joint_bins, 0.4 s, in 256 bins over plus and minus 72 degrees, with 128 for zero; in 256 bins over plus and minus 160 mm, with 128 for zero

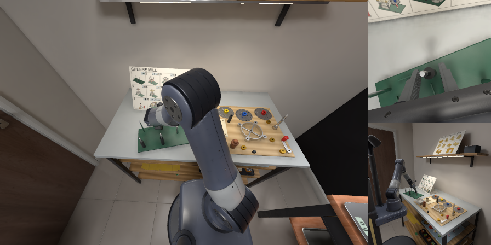R joints -44 40 93 -41 28 -109, 485 319 69, 50 6 -86, 12 -99 1, 36. Torso joints 521. Base. Camera 16 157 679, 62 2 -78, 3 -100 0

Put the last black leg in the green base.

128 118 125 141 138 113 84 128 128 128 128
